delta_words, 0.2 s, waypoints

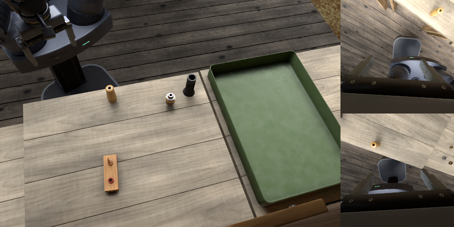R -295 606 516, 0 100 0, -77 0 -64, 110. L -121 546 796, 0 100 0, -77 0 -64, 110. Base. Camera 904, 5 88 47, 100 -6 0

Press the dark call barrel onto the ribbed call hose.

R right 4 away 1 tipaway 0 L right 3 down 1 away 1 tipaway 0 B522530499
